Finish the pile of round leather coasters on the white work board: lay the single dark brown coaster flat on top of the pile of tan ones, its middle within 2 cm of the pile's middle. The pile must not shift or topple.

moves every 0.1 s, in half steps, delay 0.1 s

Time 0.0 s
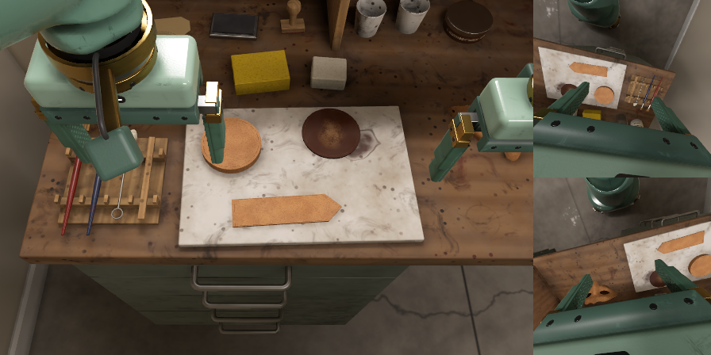C563 R560606305500600501400500501110e631552290 L473591302500600501400500500110e448521236

hold
Le490510502
Le472528506
Le464540508
L499500497e464542508
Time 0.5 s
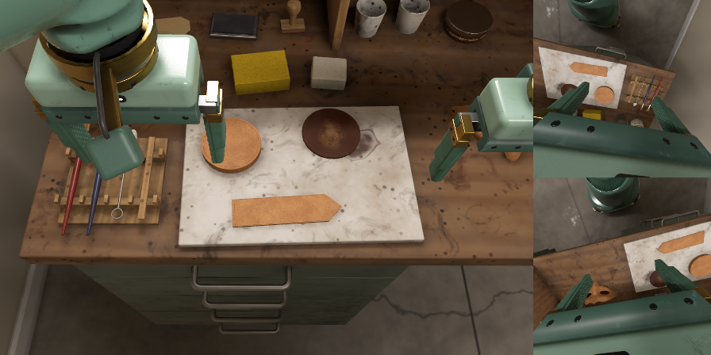C563 R560606305500600501400500501110e631552290 L473591302500600501400500500110e445524236

R501498498 L492510489500502500500e467540498
L481524476500504500500e467536485
L468540463500504500500e458546469
L455554452500506500500
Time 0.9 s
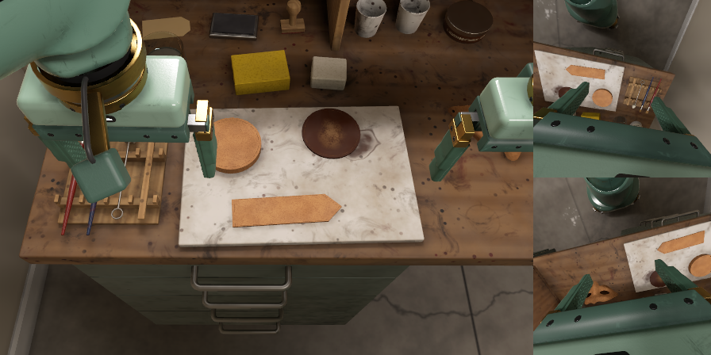C563 R560606305500600501400500501110e631552290 L470595299500600501400500502110e438532236

L448568443500508500500
L448574441500508500500
L455572447497506501500
L468568458497506501500e473586461
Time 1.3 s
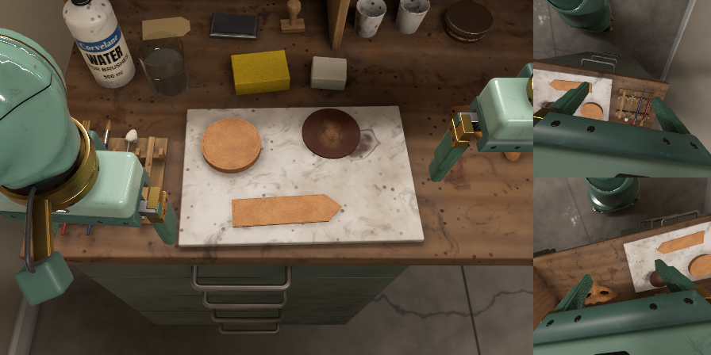C563 R560606305500600501400500501110e631552290 L459610288501600502400501507110e426550224

L478566468499506502500e487550468
L502572492499506502500e491556504
L527572517497506501500
L546554538497506501500e503658576
